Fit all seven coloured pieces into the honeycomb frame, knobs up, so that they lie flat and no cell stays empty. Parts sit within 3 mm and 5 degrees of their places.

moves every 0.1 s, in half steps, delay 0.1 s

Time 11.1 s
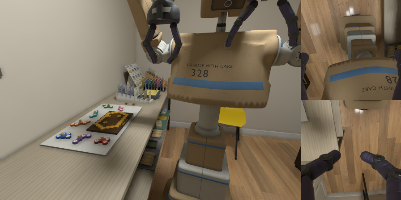C519 R506505370500600499594500465030t500476646i500523647e482439418 L570494361500600499406500535126t500575646i500426647e627431382

hold
hold
hold
hold
hold
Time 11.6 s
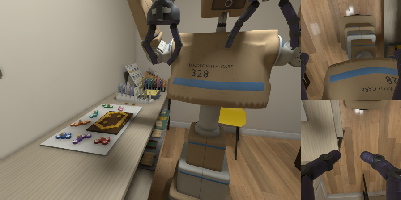C519 R506506367500600500594500465030t500476646i500523647e482439418 L570494358500600500406500535126t500575646i500426647e627431382

hold
hold
hold
hold
R502500504501498498500
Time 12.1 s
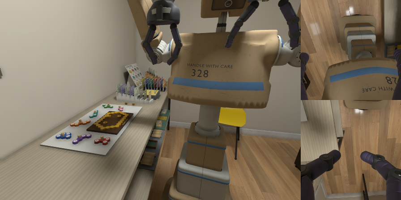C519 R506506367500600500594500465030t500476646i500523647e482439418 L570494358500600500406500535126t500575646i500426647e627431382

R504506501501496496500
R506512499501496491500
R507518497503494488500
R508524498504490483500e465530477
R511530498504490479500e455540473
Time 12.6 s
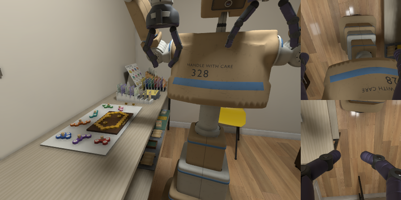C519 R507509367506600502595495468030t500476646i500523647e479442416 L570494358500600500406500535126t500575646i500426647e627431382

R511532498504490476500e450544474
R511536498504490472500e444552476
R511540498504490469500e439564480
R509542497503492466500e436574485
R507544497501494462500e432582491
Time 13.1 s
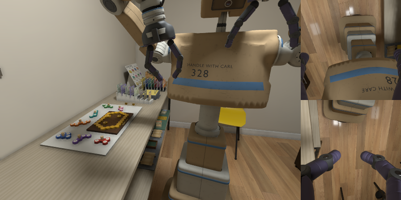C519 R510519366529596508594474477030t500476646i500523647e465455410 L570494358500600500406500535126t500575646i500426647e627431382

R504546498499498461500e431590500
R498546499498502463500e434596510
R492548502496508462500e437602523
R483548501495514463500e440606537
R473552504496518466500e449602548
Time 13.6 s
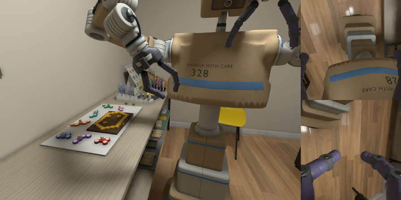C519 R511532365560580507579443478030t500476646i500523647e447479412 L570494358500600500406500535126t500575646i500426647e627431382

R464556508494522470500e457596565
R456558512495526475500e467588576
R445562519495530482500e472576587
R435566527496534488500e479562598
R427566536498536496500e487542604
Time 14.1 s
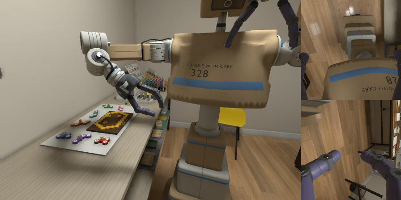C519 R499547366578562488556424466030t500476646i500523647e435504430 L570494358500600500406500535126t500575646i500426647e627431382

R419566547502536504500e496524605
R414564559505534510500e503506602
R412560569505530518500e508484598
R413552575508526524500e510466583
R414542580510522528500
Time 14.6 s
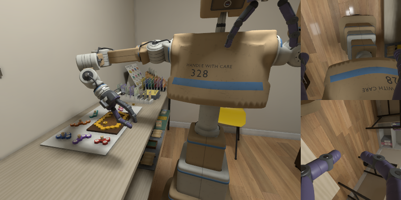C519 R476565379567566466546427450030t500476646i500523647e434508459 L570494358500600500406500535126t500575646i500426647e627431382

R418532582513516532500e515440558 Le497500501
R424522580516510534500e514434540
R430512574518504535500e514426523
R437502567518500535500e515422510
R444496561518494535500e515424491
